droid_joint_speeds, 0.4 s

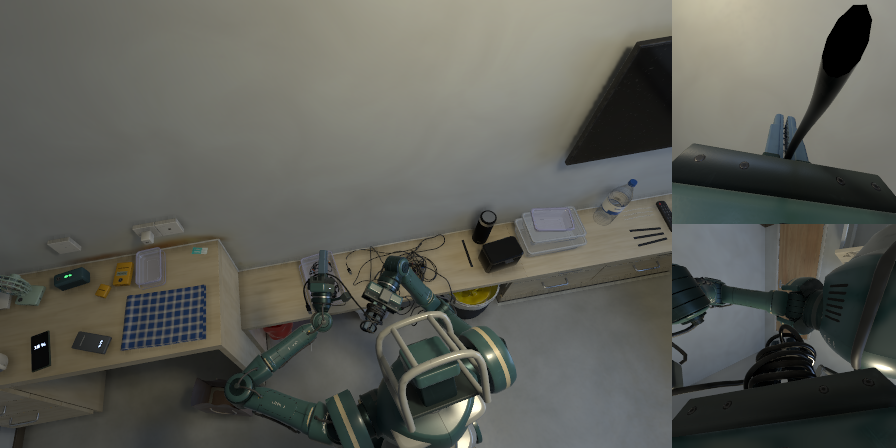R joints 42 0 -23 113 116 -89 132, 264 50 721, -64 77 -4, -73 -62 -29, 9. L joints 83 50 -89 126 -32 -52 29, 531 80 737, 84 -42 34, 21 -33 -92, 4. Torso joints 404. Base. Camera -92 217 1998, 48 -15 -86, -40 -91 -7

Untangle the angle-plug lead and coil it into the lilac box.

[0.01, -0.20, 0.14, -0.09, 0.04, 0.24, -0.13, 1.00, -0.12, -0.01, 0.12, 0.00, 0.00, 0.02, 0.30, 1.00, 0.000, 0.000, 0.000, 0.000]
